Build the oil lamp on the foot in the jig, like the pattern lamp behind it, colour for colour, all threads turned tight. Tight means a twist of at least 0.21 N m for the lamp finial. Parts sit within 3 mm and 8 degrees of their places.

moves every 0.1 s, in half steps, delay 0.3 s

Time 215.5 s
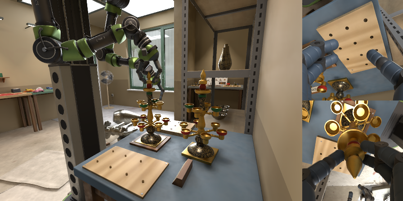C511 R500508416500600500401500511022t500480644i512519646m488520646e405475408 L510540479510598482587500548041t500529645i512472647m488472646e423465527

R504504500500544500500t500514495i500487496m500487496
R504504498500586500500t500516494i500486496m500485495
R504504498500620500500
R504504498500638500500t500517493i500486495m500485495
R504504498497644499500t500518493
R504504500497642499500t500514495i500489496m500488496
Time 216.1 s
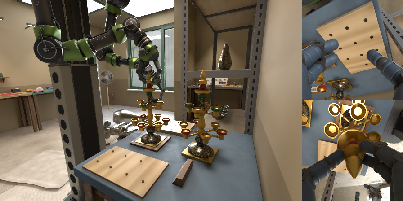C511 R500508416499600500407499537020t500481644i512518646m488519646e407475409 L510540479510598482587500548041t500529645i512472647m488472646e423465527

R504502500497618499500t500504499i500496499m500496499
R504502500497580499500t500499500i500501500m500501500
R506504500498508501500t500497500i500502500m500502500
R507504501500440500500
R507504501500390500500
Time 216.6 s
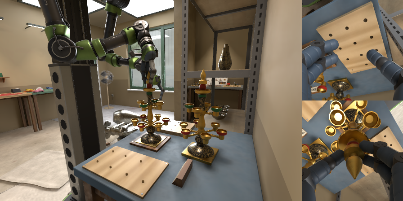C511 R500508416499600500466499594021t500481644i512518646m488519646e417474412 L510540479510598482587500548041t500529645i512472647m488472646e423465527

R505504502500366500500
R505502502500358500500
R505502502499360498500t500501501i500501500m500501500
R507502501501384497500t500502501
R507504501500420496500
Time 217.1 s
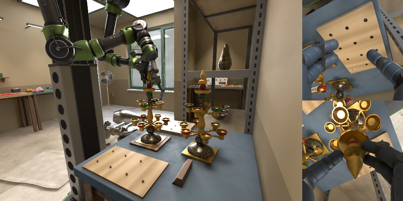C511 R500508416499600500438499578026t500478644i512521646m488522646e413474411 L510540479510598482588500548041t500529645i512472647m488472646e423465527

R506504500501492497500t500502500i500497500m500497500
R502504499499560498500t500510496i500490498m500490498
R502504499500610500500t500518492i500484495m500484495
R504504500500634500500t500516493i500488496m500486496
R504502500497644499500t500516493i500489496m500487496
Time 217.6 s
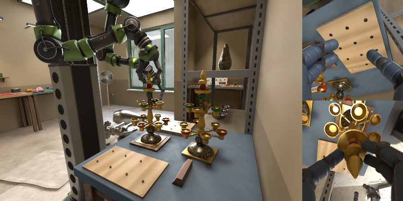C511 R500508416499600500402499521025t500479645i512521646m488522646e405475408 L510540479510598482587500548041t500529645i512472647m488472646e423465527

R504502500497642499500t500513495i500491497m500490497
R504502500497620499500t500504499i500497499m500496499
R504502500497582499500t500499500i500501500m500501500
R506502500498510501500t500497500i500502500m500502500
R507502501498440501500
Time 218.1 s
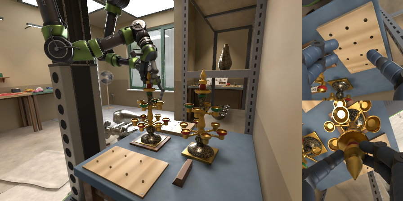C511 R500508415499600501450499587021t500481644i512518646m488519646e415474411 L510540479510598482587500548041t500529645i512472647m488472646e423465527

R507502501498390501500
R504504500500368500500
R504504500500360500500
R505502502499362498500t500501501i500497500m500497500
R507502501498384496500t500502501
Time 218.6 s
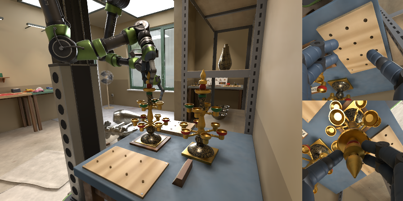C511 R500508416499600500453499588026t500478644i512521646m488522646e415474411 L510540479510598482587500548041t500529645i512472647m488472646e423465527

R507502501500420496500t500501500i500499500m500499500
R506504500501492497500t500508497i500494498m500494498
R504504498500560500500t500516493i500487495m500488495
R504504498500610500500t500518493i500485495m500485495
R504504498498634501500t500518493i500485495m500484495
